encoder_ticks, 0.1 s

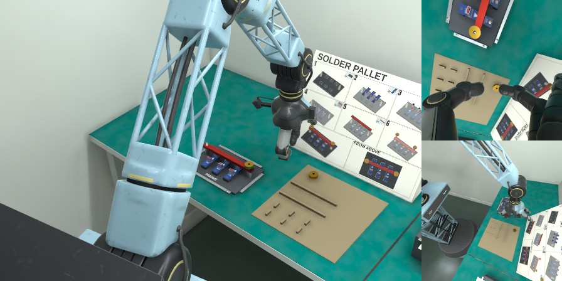R joints -8 40 -7 100 7 38 -8, 753 36 106, 3 0 -100, 99 10 3, 28, tips 0 -27 158, 30 124 157, 0 24 160, -30 125 157. Torso joints 496. Camera -319 -404 1022, 67 43 -61, 50 -86 -6
1957,2506,1970,3184,2130,2485,1952,28,0,-27,158,30,124,157,0,24,160,-30,125,157,496

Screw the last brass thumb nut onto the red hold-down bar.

2037,2514,2051,3165,2059,2493,1715,28,0,-27,158,30,124,157,0,24,160,-30,124,157,497
